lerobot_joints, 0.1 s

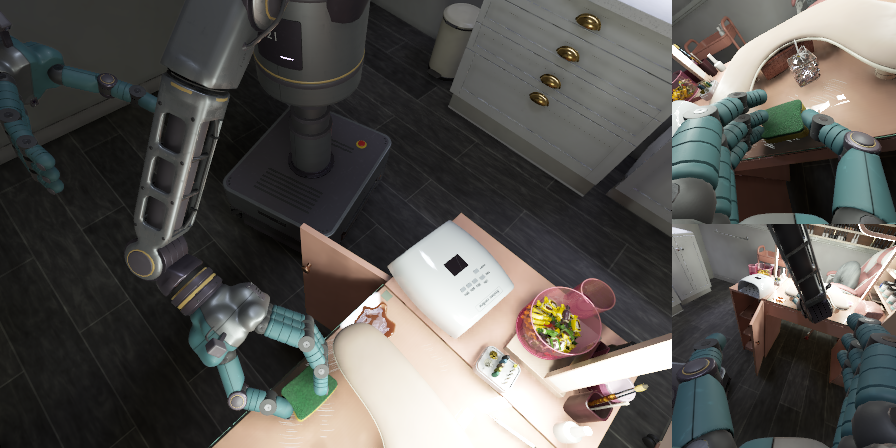R joints 28 56 14 94 44 59 -59, 690 -33 1016, 2 94 -33, 99 3 14, 202, tips 0 -119 232, 37 116 235, 0 116 235, -37 116 235. L joints 2 88 -13 55 93 -69 24, 863 494 803, 14 89 -44, 86 -33 -39, 56, tips 0 45 231, 37 -40 234, 0 -40 234, -37 -47 235. Torso joints 173. Camera 930 566 1534, -47 -21 -85, -48 88 5
{"right_j1.pos": 28.1, "right_j2.pos": 55.8, "right_j3.pos": 13.8, "right_j4.pos": 93.5, "right_j5.pos": 43.9, "right_j6.pos": 58.5, "right_j7.pos": -59.0, "right_grip.pos": 100, "right_thumb_x.pos": 0.0, "right_thumb_y.pos": -119.0, "right_thumb_z.pos": 232.1, "right_index_x.pos": 36.8, "right_index_y.pos": 116.3, "right_index_z.pos": 234.7, "right_middle_x.pos": 0.0, "right_middle_y.pos": 116.3, "right_middle_z.pos": 234.7, "right_ring_x.pos": -36.8, "right_ring_y.pos": 116.3, "right_ring_z.pos": 234.7, "left_j1.pos": 2.1, "left_j2.pos": 87.7, "left_j3.pos": -12.6, "left_j4.pos": 54.9, "left_j5.pos": 92.5, "left_j6.pos": -68.6, "left_j7.pos": 24.3, "left_grip.pos": 28, "left_thumb_x.pos": 0.0, "left_thumb_y.pos": 44.5, "left_thumb_z.pos": 231.1, "left_index_x.pos": 36.8, "left_index_y.pos": -39.9, "left_index_z.pos": 233.7, "left_middle_x.pos": 0.0, "left_middle_y.pos": -39.8, "left_middle_z.pos": 233.7, "left_ring_x.pos": -36.8, "left_ring_y.pos": -46.9, "left_ring_z.pos": 234.7, "t1.pos": 173.4}

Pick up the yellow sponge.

{"right_j1.pos": 28.1, "right_j2.pos": 55.8, "right_j3.pos": 13.8, "right_j4.pos": 93.6, "right_j5.pos": 43.9, "right_j6.pos": 58.5, "right_j7.pos": -59.0, "right_grip.pos": 100, "right_thumb_x.pos": 0.0, "right_thumb_y.pos": -119.0, "right_thumb_z.pos": 232.1, "right_index_x.pos": 36.8, "right_index_y.pos": 116.3, "right_index_z.pos": 234.7, "right_middle_x.pos": 0.0, "right_middle_y.pos": 116.3, "right_middle_z.pos": 234.7, "right_ring_x.pos": -36.8, "right_ring_y.pos": 116.3, "right_ring_z.pos": 234.7, "left_j1.pos": 1.7, "left_j2.pos": 87.2, "left_j3.pos": -12.5, "left_j4.pos": 55.7, "left_j5.pos": 92.6, "left_j6.pos": -68.8, "left_j7.pos": 24.7, "left_grip.pos": 28, "left_thumb_x.pos": 0.0, "left_thumb_y.pos": 43.0, "left_thumb_z.pos": 231.1, "left_index_x.pos": 36.9, "left_index_y.pos": -40.9, "left_index_z.pos": 234.2, "left_middle_x.pos": 0.0, "left_middle_y.pos": -40.9, "left_middle_z.pos": 234.2, "left_ring_x.pos": -36.9, "left_ring_y.pos": -41.5, "left_ring_z.pos": 234.2, "t1.pos": 173.4}
